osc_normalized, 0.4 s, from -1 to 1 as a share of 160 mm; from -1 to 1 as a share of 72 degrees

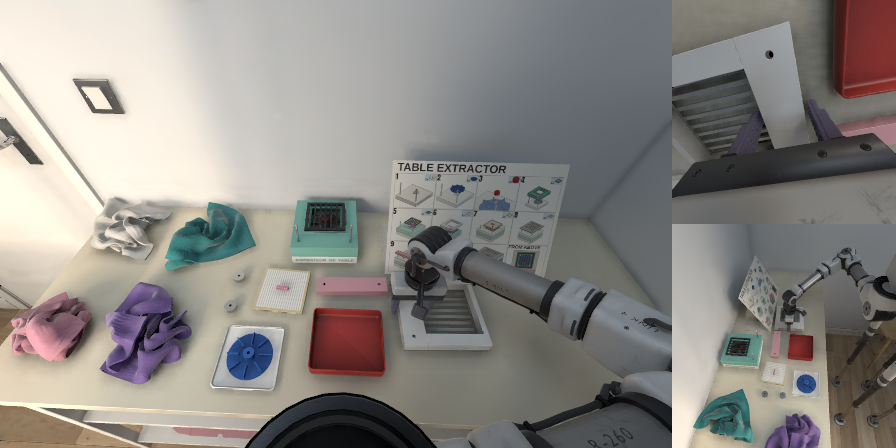R 612 -159 25, -1 0 -100, -3 100 0, 62. Base. Head 2 46. Camera 251 3 677, 70 3 -72, 4 -100 0

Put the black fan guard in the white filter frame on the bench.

[0.000, 0.000, 0.018, 0.000, 0.000, 0.000, -0.13, 0.000, 0.000, 0.000, 0.000, 0.000]
